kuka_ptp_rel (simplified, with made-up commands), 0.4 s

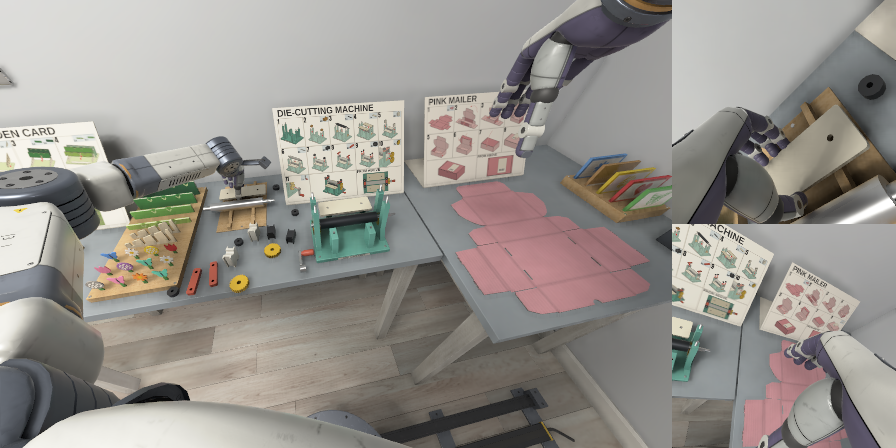R joints 123 42 -80 109 -90 98 -113, 481 -137 404, 0 0 -100, 100 0 0, 96, tips 15 -12 123, 21 106 124, 4 106 125, -13 107 122, -28 104 102. L joints 85 55 -100 73 53 -59 56, 669 484 37, -7 18 -98, -90 -43 -2, 49, tips 15 -17 124, 21 -80 125, 4 -81 125, -12 -76 122, -28 -77 109. Torso joints 627. Base. Camera 129 19 539, 67 16 -72, 23 -97 0

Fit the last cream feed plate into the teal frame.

R: PTP_REL {A1 -0.07, A2 -0.12, A3 -0.07, A4 -0.16, A5 -0.07, A6 -0.05, A7 -0.06}
L: PTP_REL {A1 6.05, A2 7.18, A3 3.09, A4 19.80, A5 -1.96, A6 -13.45, A7 5.59}
L: GRIP(34.2)
